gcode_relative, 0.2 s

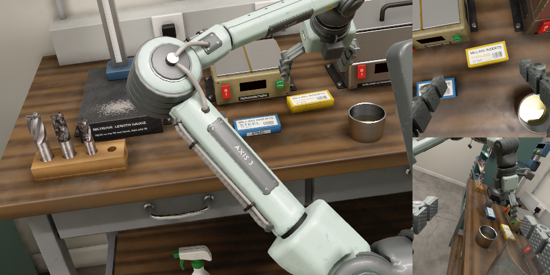R 391 -120 221, 13 99 -7, 98 -11 19, 116. L 585 139 117, 53 3 -85, 7 -100 0, 106. Camera -320 373 627, 82 0 -58, -8 -99 -11

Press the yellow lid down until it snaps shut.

T1 G91 G1 X0.0 Y0.1 Z0.0
T2 G91 G1 X-22.7 Y3.5 Z5.4 A0.0 B0.0 C0.0 S116.0
